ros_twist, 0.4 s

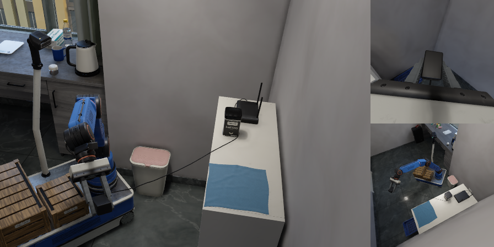R -112 -980 1139, -15 -87 -47, -99 12 10, 49. Camera -439 -1791 2121, 51 63 -59, 80 -59 6

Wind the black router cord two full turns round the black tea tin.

twist: {linear: {x: 0.174, y: 0.084, z: 0.025}, angular: {x: 0.05, y: 0.00, z: 0.17}}
gripper: {position: 0.040}
